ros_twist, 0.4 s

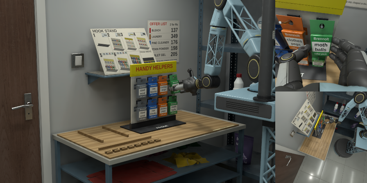R 757 -148 244, 97 -2 -25, -1 -100 4, 62, tips 0 -45 176, 30 41 178, 0 41 178, -30 41 178. Base. Camera -945 1689 658, 74 -65 -17, -66 -75 0

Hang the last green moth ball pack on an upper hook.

twist: {linear: {x: 0.000, y: 0.000, z: -0.003}, angular: {x: 0.00, y: 0.00, z: 0.00}}
gripper: {position: 0.065}
thumb: {thumb_x: 0.000, thumb_y: -0.013, thumb_z: 0.003}
index: {index_x: 0.000, index_y: 0.007, index_z: 0.001}
middle: {middle_x: 0.000, middle_y: 0.009, middle_z: 0.000}
ring: {ring_x: 0.000, ring_y: 0.009, ring_z: 0.001}
cmd_vel: {linear: {x: 0.000, y: 0.000}, angular: {z: 0.000}}
